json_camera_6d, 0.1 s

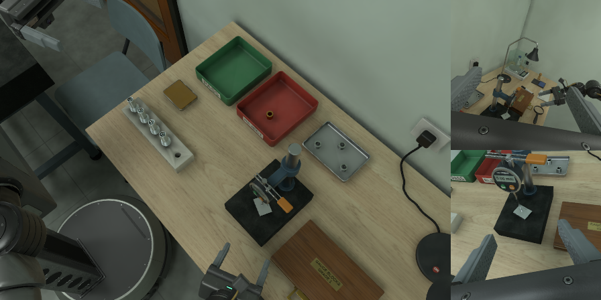R 43 231 811, 36 -46 81, 92 34 -21, 80. L -267 -230 678, 89 42 -17, -45 79 -43, 110. Camera 1063, -6 -41 -91
{"right": {"position": [0.043, 0.231, 0.811], "rotation": [0.179, -0.820, -0.543, 0.915, 0.341, -0.214], "gripper": 0.080}, "left": {"position": [-0.267, -0.230, 0.678], "rotation": [0.044, -0.457, -0.888, -0.448, 0.786, -0.427], "gripper": 0.110}}

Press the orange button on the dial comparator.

{"done": true}
